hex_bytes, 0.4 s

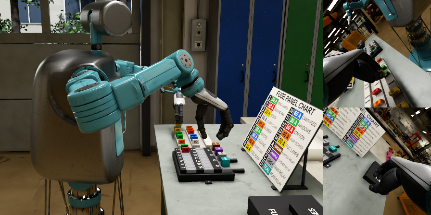R 144 313 967, 0 100 0, 100 0 7, 27, tips 15 26 124, 21 68 126, 4 68 125. L 83 471 1651, 2 99 -17, -5 17 98, 4, tips 15 -38 124, 21 -57 126, 5 -57 125. Base. Camera 559, 0 24 97, 100 -1 0

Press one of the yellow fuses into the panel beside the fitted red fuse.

800800800800800800B828008008008008008008008008008113E67E87B18037F4FFF800800800800800800800800800800800800
